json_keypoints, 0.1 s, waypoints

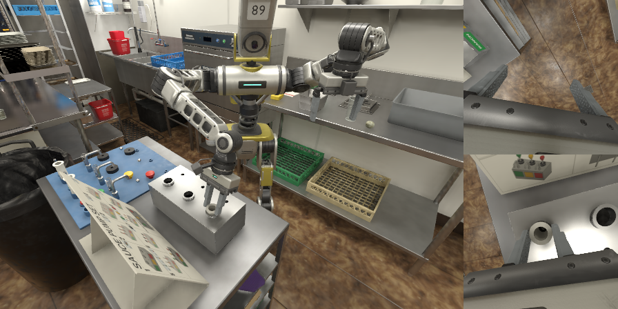R 574 -165 139, 24 -25 -94, -70 -71 1, 38. L 452 199 372, 0 0 -100, 0 100 0, 110. Base. Camera 1055 -130 646, -83 4 -55, 5 100 0
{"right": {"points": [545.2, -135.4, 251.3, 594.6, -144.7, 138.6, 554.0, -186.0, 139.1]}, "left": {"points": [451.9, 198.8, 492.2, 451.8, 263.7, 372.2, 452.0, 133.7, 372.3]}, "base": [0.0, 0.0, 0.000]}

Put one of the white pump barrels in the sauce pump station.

{"right": {"points": [544.8, -136.6, 251.8, 600.5, -137.2, 138.6, 546.2, -193.1, 139.0]}, "left": {"points": [452.0, 199.4, 492.4, 451.9, 264.3, 372.3, 452.1, 134.3, 372.4]}, "base": [-0.1, 0.0, -0.001]}
